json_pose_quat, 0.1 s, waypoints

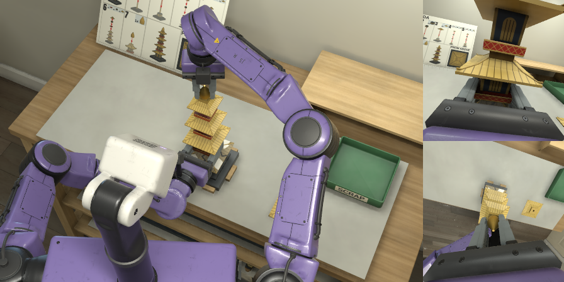R 574 -77 336, 0 0 -100, 4 -100 0, 25. L 583 -80 117, 92 -40 0, -40 -92 0, 57. Camera -339 -170 1448, 57 5 -82, 6 -100 -2
{"right": {"position": [0.574, -0.077, 0.336], "rotation": [0.001, -1.000, -0.021, 0.002], "gripper": 0.025}, "left": {"position": [0.583, -0.080, 0.117], "rotation": [0.146, 0.692, -0.144, 0.693], "gripper": 0.057}}

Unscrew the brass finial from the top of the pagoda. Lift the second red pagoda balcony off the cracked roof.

{"right": {"position": [0.576, -0.077, 0.336], "rotation": [0.000, -0.854, -0.520, -0.001], "gripper": 0.000}, "left": {"position": [0.584, -0.080, 0.117], "rotation": [0.144, 0.689, -0.145, 0.695], "gripper": 0.048}}
